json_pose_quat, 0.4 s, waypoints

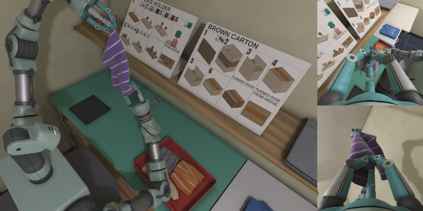R 479 116 459, 0 59 80, 0 80 -59, 0, tips 0 -5 147, 5 3 147, -7 9 148. L 462 187 702, 45 -71 -54, -58 -69 43, 0, tips 0 5 148, 6 -3 148, -8 -6 148. Base. Camera 47 -437 1043, 53 46 -71, 70 -71 6
{"right": {"position": [0.479, 0.116, 0.459], "rotation": [0.950, -0.313, -0.001, 0.003], "gripper": 0.000, "thumb": [0.000, -0.005, 0.147], "index": [0.005, 0.003, 0.147], "middle": [-0.007, 0.009, 0.148]}, "left": {"position": [0.462, 0.187, 0.702], "rotation": [0.332, 0.854, -0.208, 0.343], "gripper": 0.000, "thumb": [0.000, 0.005, 0.148], "index": [0.006, -0.003, 0.148], "middle": [-0.008, -0.006, 0.148]}, "base": [0.000, 0.000, 0.000]}

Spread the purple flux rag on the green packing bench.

{"right": {"position": [0.477, 0.109, 0.457], "rotation": [0.935, -0.346, -0.031, -0.075], "gripper": 0.041, "thumb": [0.000, 0.023, 0.127], "index": [-0.026, -0.015, 0.118], "middle": [0.027, -0.016, 0.116]}, "left": {"position": [0.462, 0.195, 0.696], "rotation": [0.334, 0.852, -0.209, 0.344], "gripper": 0.043, "thumb": [0.000, -0.024, 0.127], "index": [-0.028, 0.016, 0.116], "middle": [0.028, 0.016, 0.116]}, "base": [0.000, 0.001, 0.000]}
